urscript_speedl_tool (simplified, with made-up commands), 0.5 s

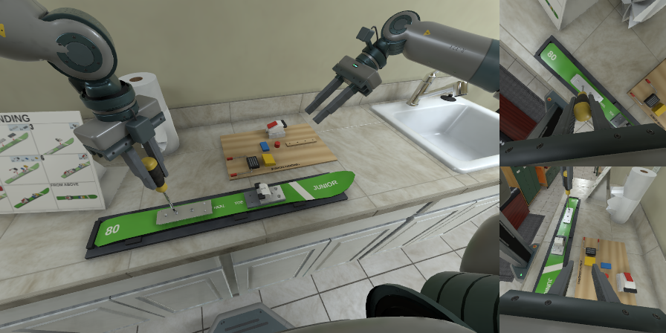R 195 296 503, -65 75 -15, -23 0 97, 44. L -214 322 274, 0 100 0, 39 0 92, 29. Base. Head -14 46. Camera 524, 0 72 69, 100 0 0

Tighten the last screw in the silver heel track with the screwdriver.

right: speedl(in_tool([0.000, 0.000, 0.000, 0.00, 0.00, 0.00]), a=5)
right: rq_move(167)
left: speedl(in_tool([-0.001, 0.002, 0.018, 0.00, 0.00, 0.06]), a=5)
left: rq_move(255)
set_base([0.000, 0.000, 0.000])
set_head([0.00, 0.00])
